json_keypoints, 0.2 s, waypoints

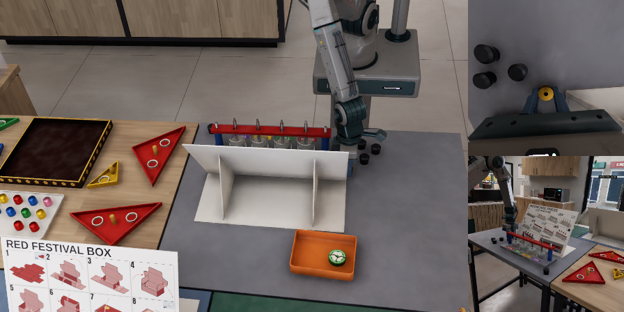R 517 4 15, -1 1 -100, 100 1 -1, 29. Base. Camera 1677 3 1202, -69 -20 -69, -19 98 -10
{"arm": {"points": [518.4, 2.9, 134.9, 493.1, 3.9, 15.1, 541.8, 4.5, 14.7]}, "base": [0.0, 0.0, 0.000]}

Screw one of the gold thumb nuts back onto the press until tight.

{"arm": {"points": [518.3, 3.0, 135.5, 498.1, 4.0, 15.6, 536.7, 4.5, 15.3]}}
